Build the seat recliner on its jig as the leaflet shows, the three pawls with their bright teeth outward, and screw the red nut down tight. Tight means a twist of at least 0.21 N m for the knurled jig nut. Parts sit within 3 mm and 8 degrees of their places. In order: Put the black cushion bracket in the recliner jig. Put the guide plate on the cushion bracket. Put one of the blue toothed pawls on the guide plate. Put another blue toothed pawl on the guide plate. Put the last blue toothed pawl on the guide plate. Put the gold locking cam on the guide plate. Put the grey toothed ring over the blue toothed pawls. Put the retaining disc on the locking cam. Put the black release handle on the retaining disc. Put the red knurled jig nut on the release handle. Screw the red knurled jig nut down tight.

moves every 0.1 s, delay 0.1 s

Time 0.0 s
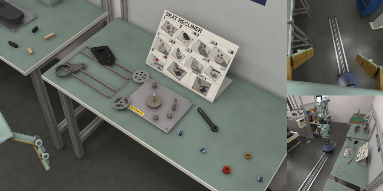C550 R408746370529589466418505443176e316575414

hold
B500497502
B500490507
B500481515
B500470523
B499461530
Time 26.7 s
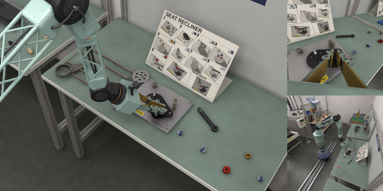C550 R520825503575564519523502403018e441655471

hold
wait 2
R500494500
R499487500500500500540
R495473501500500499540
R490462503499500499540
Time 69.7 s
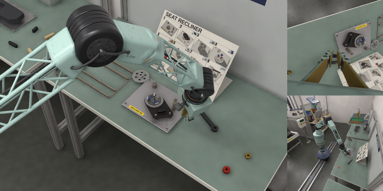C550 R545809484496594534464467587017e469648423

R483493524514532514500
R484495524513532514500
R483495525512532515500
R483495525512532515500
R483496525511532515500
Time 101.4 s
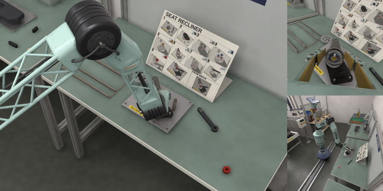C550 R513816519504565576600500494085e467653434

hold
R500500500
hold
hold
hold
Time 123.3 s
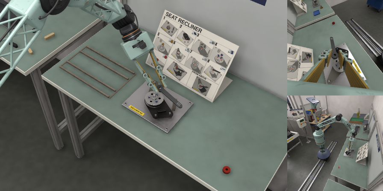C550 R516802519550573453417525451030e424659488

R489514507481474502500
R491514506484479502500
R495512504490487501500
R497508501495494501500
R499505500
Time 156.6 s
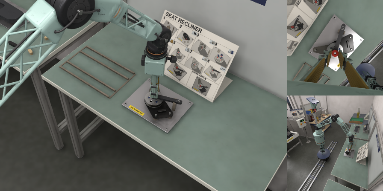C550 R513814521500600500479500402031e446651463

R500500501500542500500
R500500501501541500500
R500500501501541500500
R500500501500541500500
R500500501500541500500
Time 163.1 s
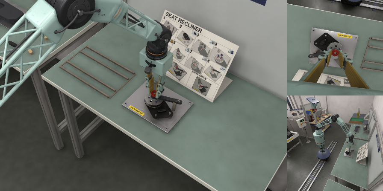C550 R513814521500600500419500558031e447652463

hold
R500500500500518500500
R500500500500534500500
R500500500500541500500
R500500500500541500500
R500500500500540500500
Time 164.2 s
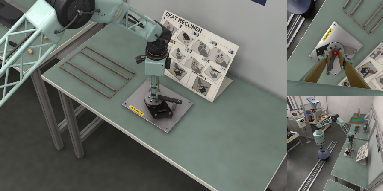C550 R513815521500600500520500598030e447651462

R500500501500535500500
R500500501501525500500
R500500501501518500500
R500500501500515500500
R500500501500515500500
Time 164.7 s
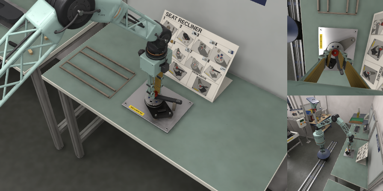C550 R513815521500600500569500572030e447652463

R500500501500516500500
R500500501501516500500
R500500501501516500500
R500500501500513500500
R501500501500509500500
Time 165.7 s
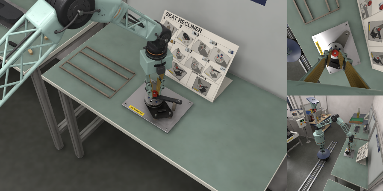C550 R513815521500600500592501538030e447652463

R500500500500505500500
R501500500500506500500
R501500500501506500500
R501500500500506500500
R501500500500506500500
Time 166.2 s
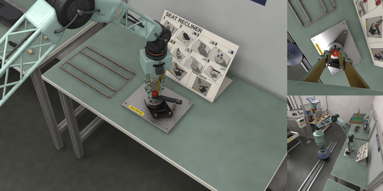C550 R513815521500600500595500530030e446652463

R500500501500508500500
R500500501500512500500
R500500500500512500500
R501500500500508500500
hold
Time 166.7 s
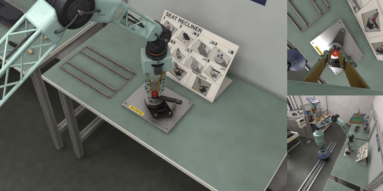C550 R513815521500600499599500515030e446652463

hold
R500500500500500500500
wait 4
R500500500500500500514
hold
hold
hold
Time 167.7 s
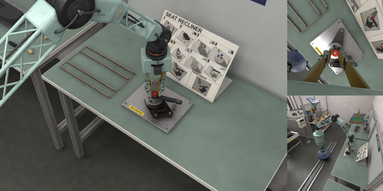C550 R513815521500600500599500513037e447652463

R500499500500500500516
R500495500
R499488499500500500537
R497478497
R493469494
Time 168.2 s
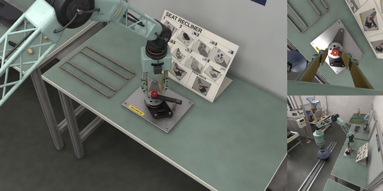C550 R513812521500600500599500513069e446650462

R487463488
R480462482
R477463479
R478468480
R483477485
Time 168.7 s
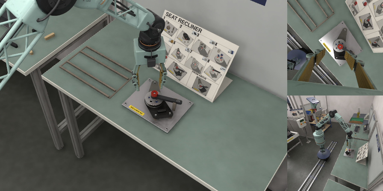C550 R505794514501600501599499513090e437632454

R490486491
R495494496
hold
hold
hold
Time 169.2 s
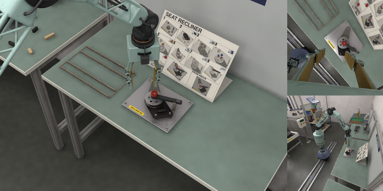C550 R500787509500600500599500513090e433625450

hold
hold
hold
hold
hold
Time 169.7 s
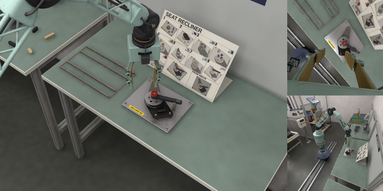C550 R500787509500600500599500513090e433625451

hold
hold
hold
hold
hold
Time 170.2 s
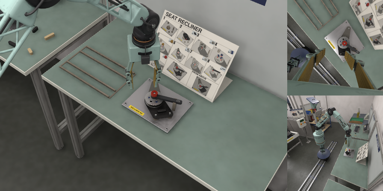C550 R500787509500600500599500513090e433625451

done
